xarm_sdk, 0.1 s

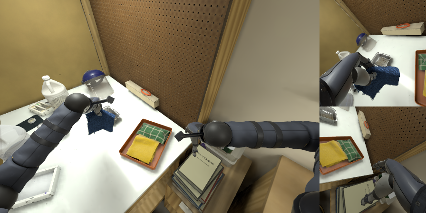R 410 -232 1123, 0 1 -100, 99 -16 0, 96, tips 15 -11 123, 21 105 124, 4 105 126, -13 105 122, -27 102 104. L 653 160 1153, 13 1 -99, -99 -4 -13, 0, tips 14 -46 121, 21 -60 125, 4 -58 125, -12 -54 121, -27 -56 110. Base. Head -14 42. Camera 131 -22 1619, 72 -18 -67, -24 -97 0
right.set_servo_cartesian([409.8, -232.4, 1123.2, -179.9, -0.3, 80.8])
right.set_gripper_position(850)
right.move_thumb(15.1, -11.2, 123.2)
right.move_index(21.2, 104.5, 124.5)
right.move_middle(4.3, 104.9, 125.6)
right.move_ring(-12.6, 105.1, 121.6)
right.move_little(-27.4, 101.6, 103.8)
left.set_servo_cartesian([652.7, 160.3, 1153.4, -172.3, 0.2, -87.4])
left.set_gripper_position(0)
left.move_thumb(13.7, -45.5, 121.5)
left.move_index(21.0, -59.7, 125.4)
left.move_middle(3.9, -58.5, 124.7)
left.move_ring(-12.5, -54.2, 121.1)
left.move_little(-27.4, -56.5, 109.6)
base.move(0.0, 0.0, 0.0)
head.move(-13.9, 41.9)

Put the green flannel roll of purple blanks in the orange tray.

right.set_servo_cartesian([410.7, -229.7, 1123.0, -179.9, -0.2, 80.8])
right.move_thumb(15.1, -11.3, 123.2)
right.move_middle(4.3, 105.1, 125.6)
right.move_ring(-12.5, 104.9, 121.6)
right.move_little(-27.5, 102.6, 103.3)
left.set_servo_cartesian([652.8, 162.9, 1153.2, -172.3, 0.1, -87.5])
left.move_thumb(17.5, -57.9, 115.9)
left.move_index(20.4, -48.6, 121.3)
left.move_middle(4.2, -54.1, 122.8)
left.move_ring(-12.5, -54.1, 121.1)
left.move_little(-27.4, -56.4, 109.6)
base.move(0.0, 0.0, 0.1)
head.move(-14.1, 42.0)
